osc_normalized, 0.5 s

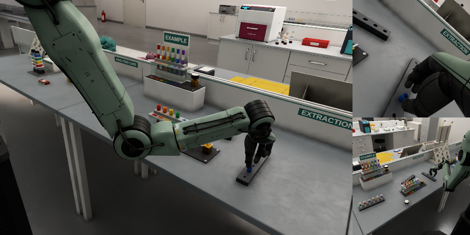R 604 -254 67, 0 0 -100, 98 21 0, 23, tips 19 35 149, 31 77 150, 8 77 150, -13 48 79. Base. Camera -93 -591 587, 61 65 -45, 75 -66 5

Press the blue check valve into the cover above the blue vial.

[-0.007, -0.004, -0.144, -0.006, -0.011, 0.000, 0.76, -0.001, 0.036, 0.001, 0.000, -0.025, 0.000, -0.001, -0.036, -0.001, 0.000, 0.000, 0.000, 0.000, 0.000, 0.000]
